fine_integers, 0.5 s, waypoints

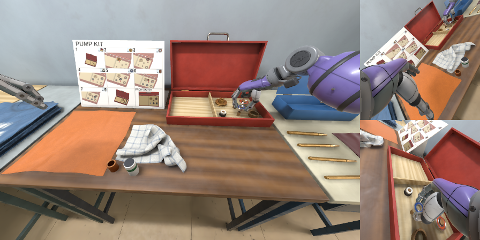R 646 -237 858, 0 0 -100, 63 77 0, 27, tips 15 27 124, 24 68 125, 6 70 125, -10 43 56. L 378 369 994, 0 0 -100, -91 42 0, 96, tips 15 12 123, 21 -106 124, 4 -106 125, -13 -107 122. Base. Head 3 41. Camera 212 4 1152, 75 4 -66, 5 -100 0
64606,-23717,85770,10551,29553,-22,2685,1519,2707,12390,2409,6810,12486,645,6973,12539,-983,4269,5567,37781,36926,99429,16933,-26459,21,9600,1505,1202,12308,2108,-10567,12423,400,-10620,12530,-1251,-10691,12154,0,0,0,517,7214

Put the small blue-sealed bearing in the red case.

64577,-23675,84622,10540,29561,-24,1233,1610,4287,11994,2208,6105,12286,655,6062,12232,-981,4273,5559,37796,36932,99435,16935,-26459,22,9600,1505,1202,12308,2108,-10566,12423,400,-10619,12530,-1251,-10691,12154,1,3,0,513,7206
